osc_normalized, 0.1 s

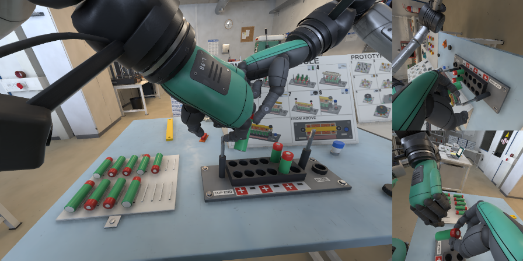R 515 -41 181, -37 22 -90, 21 97 15, 6, tips 15 32 124, 15 62 125, 7 45 63, -10 43 56, -22 42 51. L 477 19 160, 65 10 -75, 5 98 18, 19, tips 15 -23 124, 15 -71 126, 7 -44 74, -10 -40 66, -21 -39 59. Base. Head 9 4. Camera 268 13 269, 89 15 -43, 14 -99 -6

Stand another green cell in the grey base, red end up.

[0.029, -0.020, -0.010, -0.057, -0.074, -0.060, 1.00, 0.000, 0.000, 0.000, 0.000, 0.000, 0.000, 0.000, 0.000, 0.000, 0.000, 0.000, 0.000, 0.000, 0.000, 0.000, 0.059, 0.102, -0.060, -0.020, 0.040, 0.041, 0.66, 0.000, -0.016, -0.003, 0.003, 0.014, -0.003, 0.000, 0.000, 0.000, 0.000, 0.000, 0.000, 0.000, 0.000, 0.000, 0.000, 0.000, 0.000, 0.000, 0.000]
